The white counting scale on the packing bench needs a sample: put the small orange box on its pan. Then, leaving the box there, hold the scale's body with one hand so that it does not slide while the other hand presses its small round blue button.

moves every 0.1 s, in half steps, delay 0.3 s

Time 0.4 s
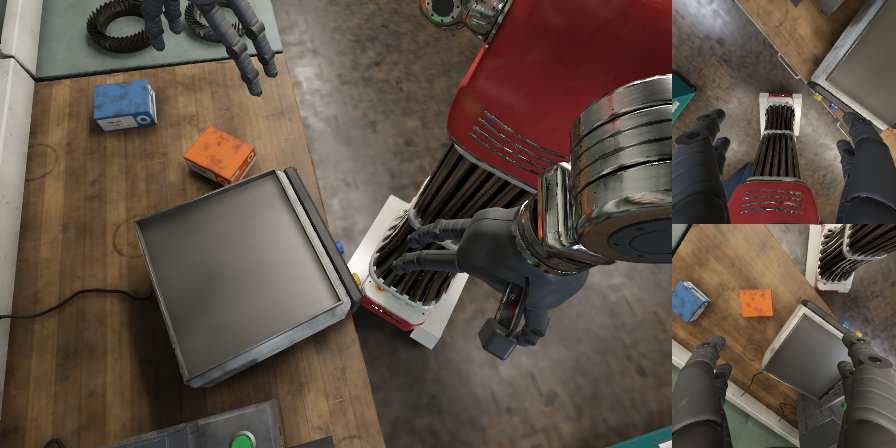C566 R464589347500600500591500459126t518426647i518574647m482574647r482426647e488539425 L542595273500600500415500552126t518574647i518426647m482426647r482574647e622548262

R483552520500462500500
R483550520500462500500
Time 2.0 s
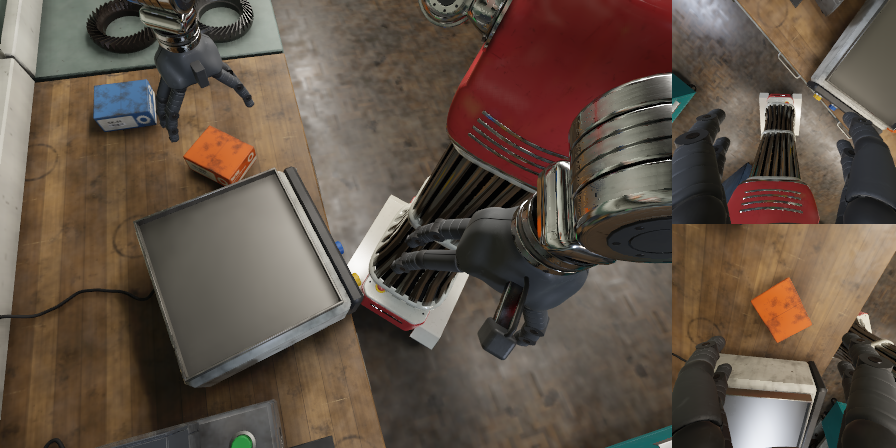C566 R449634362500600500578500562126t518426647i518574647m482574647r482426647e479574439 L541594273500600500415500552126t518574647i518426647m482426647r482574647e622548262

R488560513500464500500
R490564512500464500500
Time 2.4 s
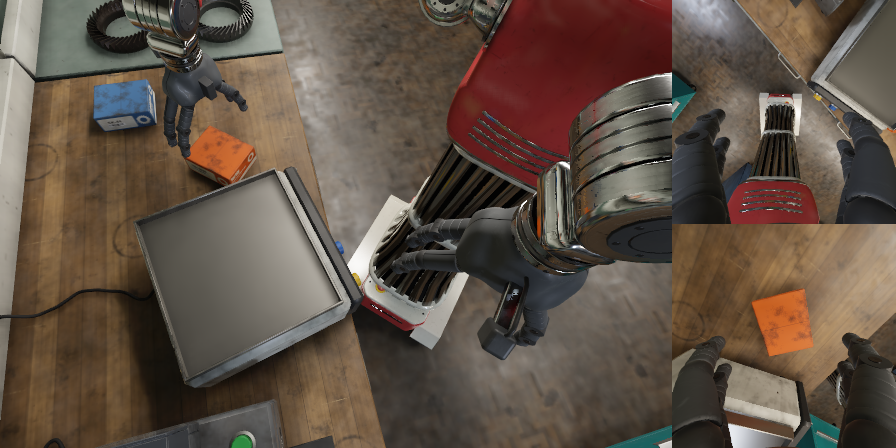C566 R446647365501600500558500581126t518426647i518574647m482574647r482426647e479574439 L542594273500600500415500552126t518574647i518426647m482426647r482574647e622548262

R501536503500494500500
R502514501500498500500
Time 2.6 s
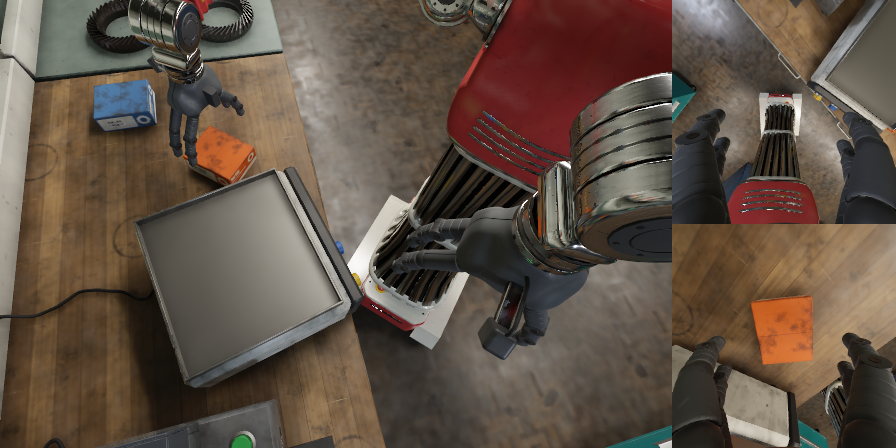C566 R445654366500600500549500587126t518426647i518574647m482574647r482426647e478576439 L541594273500600500415500552126t518574647i518426647m482426647r482574647e622548262

hold
hold
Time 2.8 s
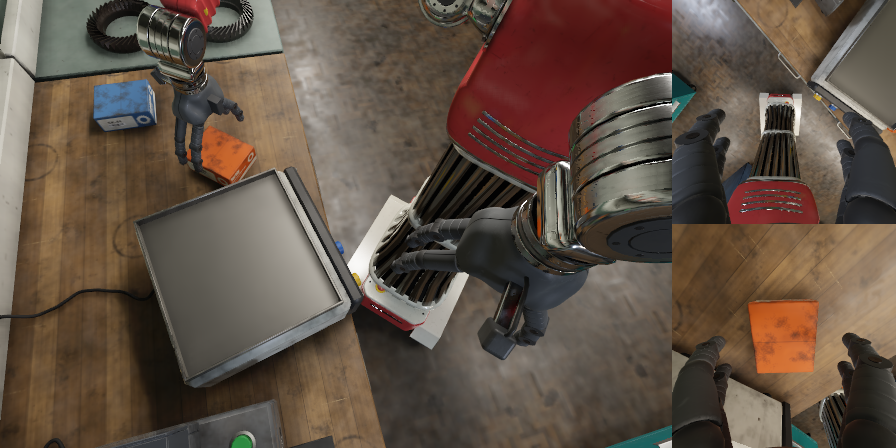C566 R446658366500600500546500589126t518426647i518574647m482574647r482426647e478578438 L541594273500600500415500552126t518574647i518426647m482426647r482574647e622548262

hold
hold
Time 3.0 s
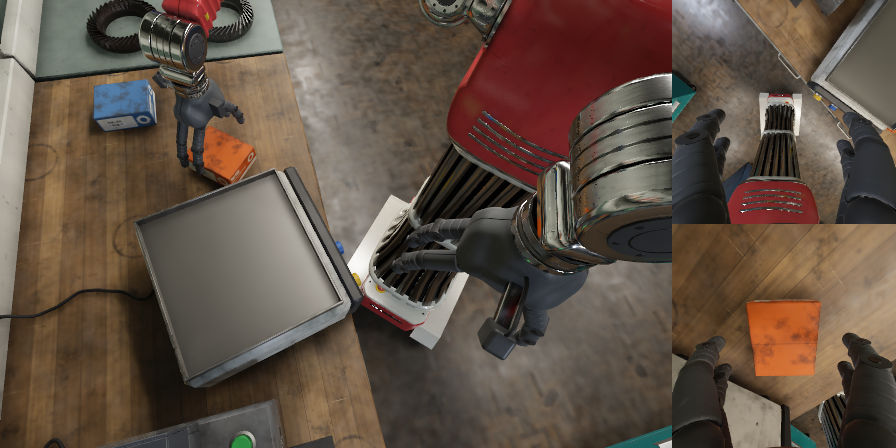C566 R446659366500600500546500589126t518426647i518574647m482574647r482426647e478578438 L541594273500600500415500552126t518574647i518426647m482426647r482574647e622548262

R499496502
hold
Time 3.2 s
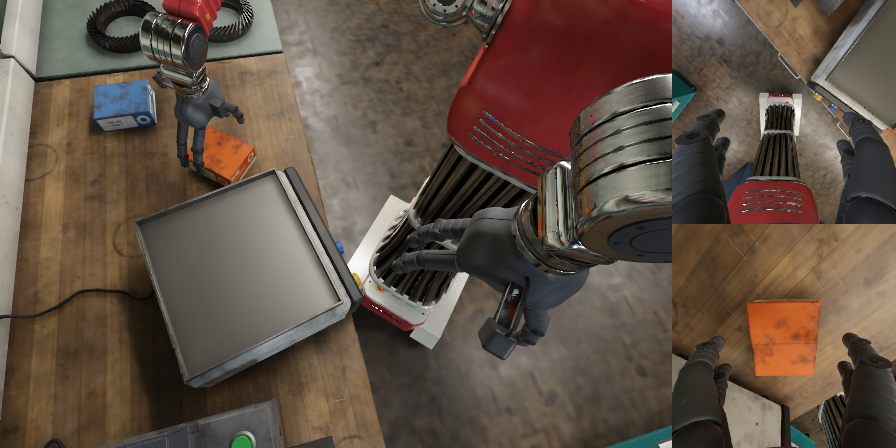C566 R446659366500600500546500589126t518426647i518574647m482574647r482426647e478578438 L542594273500600500415500552126t518574647i518426647m482426647r482574647e622548262

R501494503
R501496503
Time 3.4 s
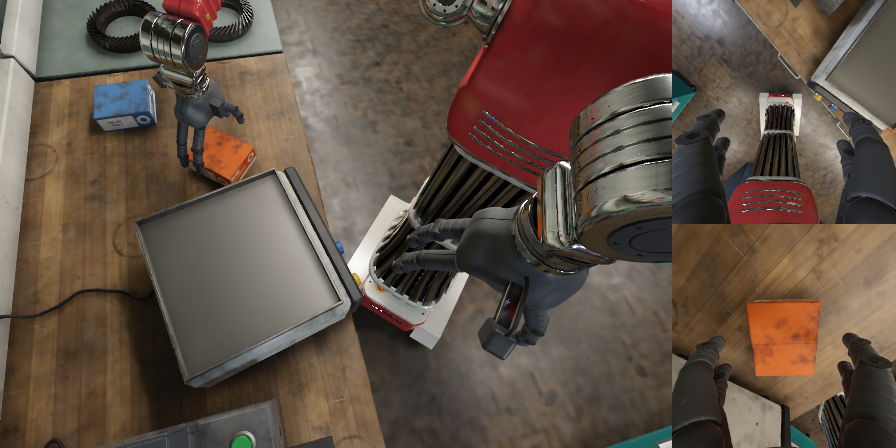C566 R446659366500600500546500589126t518426647i518574647m482574647r482426647e478578438 L541594273500600500415500552126t518574647i518426647m482426647r482574647e622548262

hold
hold
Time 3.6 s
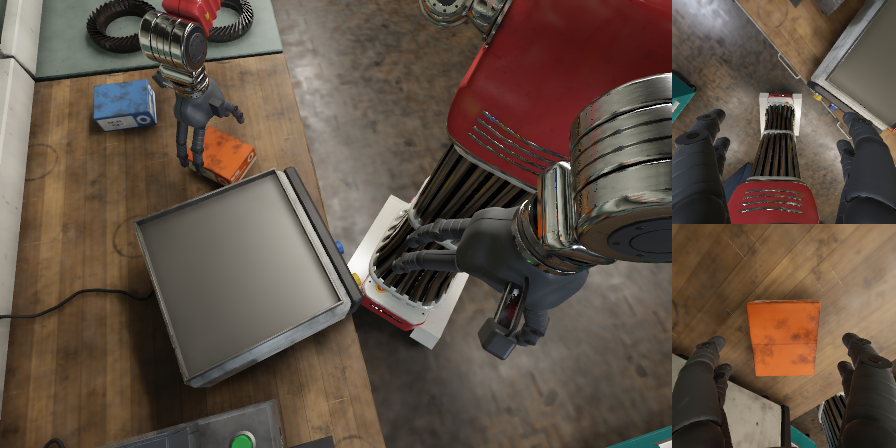C566 R445658366500600500546500589126t518426647i518574647m482574647r482426647e478577438 L541594273500600500415500552126t518574647i518426647m482426647r482574647e622548262

R502520501t500502500i500498500m500498500r500502500
R504542499t500505500i500495500m500495500r500505500
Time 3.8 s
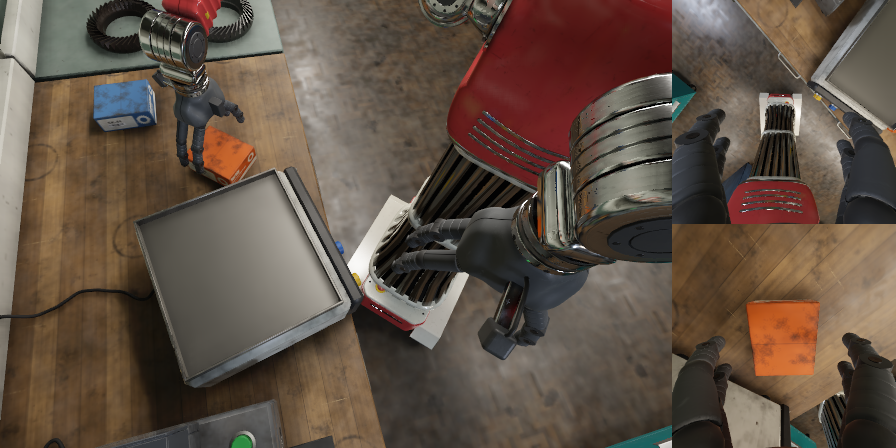C566 R445658366500600500546500589126t518426647i518574647m482574647r482426647e478577438 L542594273500600500415500552126t518574647i518426647m482426647r482574647e622548262

R504554499
R503554499t500504500i500496500m500496500r500504500
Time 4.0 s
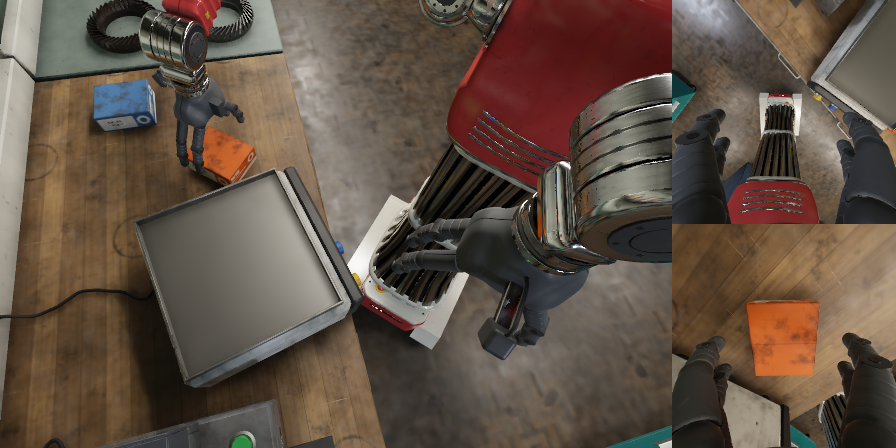C566 R446660366500600500546500589126t518427647i518573647m482573647r482427647e478578438 L542594273500600500415500552126t518574647i518426647m482426647r482574647e622548262

R501546503t500503500i500496500m500496500r500504500
R501532503t500503500i500496500m500496500r500504500
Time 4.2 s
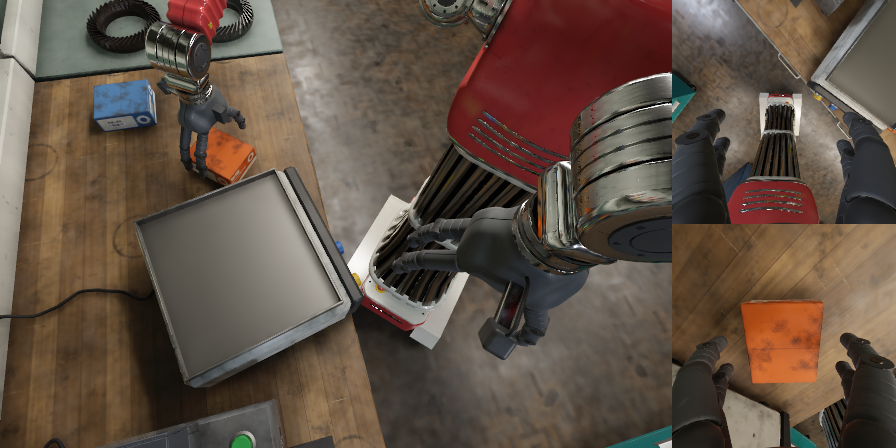C566 R446666366500600500546500589123t518430647i518569647m482569647r482431647e477581437 L541594273500600500415500552126t518574647i518426647m482426647r482574647e622548262

R502516501t500503500i500496500m500496500r500504500
Rt500503500i500496500m500496500r500504500
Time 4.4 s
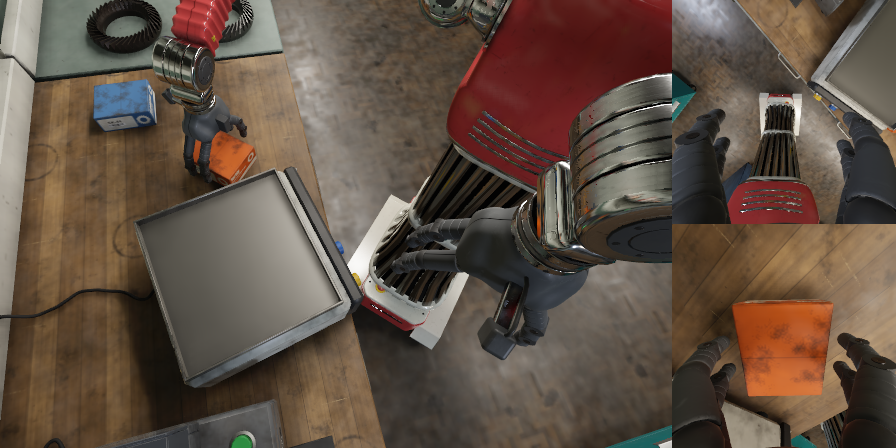C566 R446671366500600500546500589119t518432647i518567647m482567647r482433647e476584437 L541594273500600500415500552126t518574647i518426647m482426647r482574647e622548262

R500498500t500503500i500496500m500496500r500504500
Rt500503500i500496500m500496500r500504500
